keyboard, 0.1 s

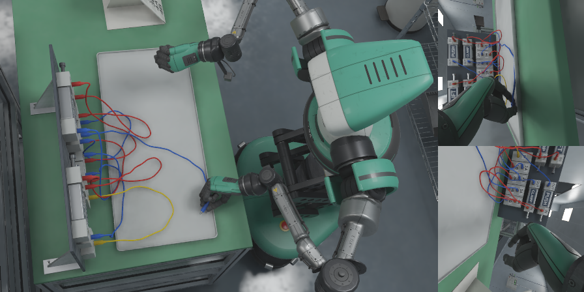R 21 1437 838, -62 53 58, -70 -3 -72, 8, tips 15 31 124, 16 64 125, 7 44 74, -10 40 66, -22 39 59. L 173 1573 421, -42 71 -56, 82 4 -57, 0, tips 14 -37 124, 16 -58 125, 7 -44 69, -10 -40 60, -21 -40 54. Base. Camera 1592, 12 93 36, 99 -13 0

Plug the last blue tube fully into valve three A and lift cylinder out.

L> r2
